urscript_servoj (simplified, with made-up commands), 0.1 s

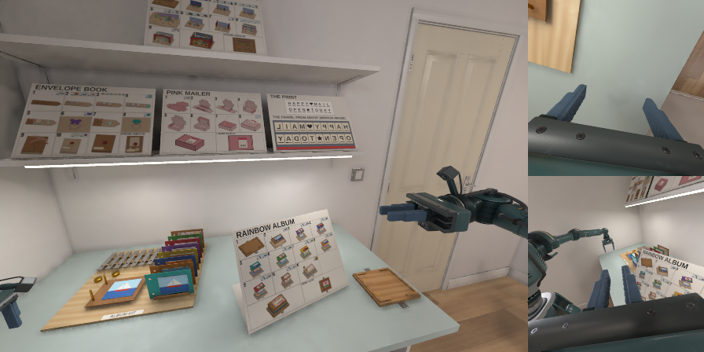R joints 95 60 -90 67 -6 84 -85, 519 -261 407, -2 99 -10, 100 2 1, 20. L joints 66 79 -75 55 -89 81 -96, 383 669 104, -1 -1 -100, -95 -32 2, 90. Torso joints 435. Base. Head 4 14. Camera 123 7 593, 97 7 -25, 7 -100 0
right: servoj([1.6514, 1.0414, -1.5727, 1.1689, -0.0964, 1.4688, -1.4910])
right: rq_move(209)
left: servoj([1.1581, 1.3745, -1.3172, 0.9557, -1.5452, 1.4166, -1.6809])
left: rq_move(46)
set_torso([0.435])
set_base([0.000, 0.000, 0.0000])
set_head([0.0678, 0.2501])

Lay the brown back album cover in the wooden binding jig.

right: servoj([1.6512, 1.0420, -1.5725, 1.1694, -0.0957, 1.4698, -1.4914])
left: servoj([1.1582, 1.3762, -1.3173, 0.9583, -1.5454, 1.4165, -1.6796])
set_base([0.058, 0.000, -0.0226])
